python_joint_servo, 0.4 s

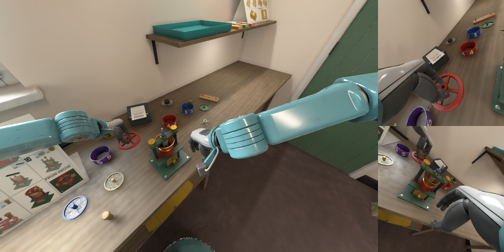R joints 113 30 -107 134 53 -68 86, 403 -36 150, 0 0 -100, 88 48 0, 38, tips 15 21 124, 23 73 126, 6 73 125. L joints 88 67 -92 120 46 -59 81, 514 267 97, 4 -20 -98, -98 -19 0, 8, tips 15 -32 124, 15 -64 125, 6 -45 63. Torso joints 265. Base. Head 0 45. Camera 167 0 522, 71 0 -71, 0 -100 0
right.servo_j([1.967, 0.521, -1.871, 2.339, 0.922, -1.188, 1.510])
right.gripper.move(0.038)
right.move_thumb(0.015, 0.021, 0.124)
right.move_index(0.023, 0.073, 0.126)
right.move_middle(0.006, 0.073, 0.125)
left.servo_j([1.530, 1.171, -1.609, 2.103, 0.798, -1.030, 1.413])
left.gripper.move(0.008)
left.move_thumb(0.015, -0.032, 0.124)
left.move_index(0.015, -0.064, 0.125)
left.move_middle(0.006, -0.045, 0.063)
torso.move(0.265)
base.move(0.000, 0.000, 0.000)
head.move(0.001, 0.785)

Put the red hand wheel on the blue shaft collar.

right.servo_j([1.966, 0.522, -1.871, 2.339, 0.921, -1.188, 1.510])
left.servo_j([1.635, 1.211, -1.568, 2.057, 1.142, -0.924, 0.926])
left.gripper.move(0.000)
left.move_thumb(0.016, -0.041, 0.122)
left.move_index(0.017, -0.054, 0.123)
left.move_middle(0.006, -0.045, 0.062)
